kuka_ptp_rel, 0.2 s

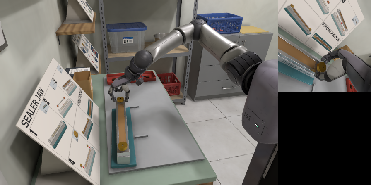R joints 152 71 21 114 68 53 -117, 496 -315 89, 0 0 -100, 96 -29 0, 37, tips 12 14 105, 20 63 106, 5 65 105, -8 34 55. Torso joints 706. Base. Camera 525 413 544, -13 -85 -51, -99 16 -1

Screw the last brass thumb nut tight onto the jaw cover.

PTP_REL {A1 -0.12, A2 -0.33, A3 0.13, A4 0.30, A5 -0.52, A6 0.74, A7 1.92}
GRIP(26.7)
SET_thumb({thumb_x -0.1, thumb_y 5.8, thumb_z 0.0})
SET_index({index_x 0.0, index_y -6.2, index_z 0.0})
SET_middle({middle_x 0.0, middle_y -5.1, middle_z 0.0})
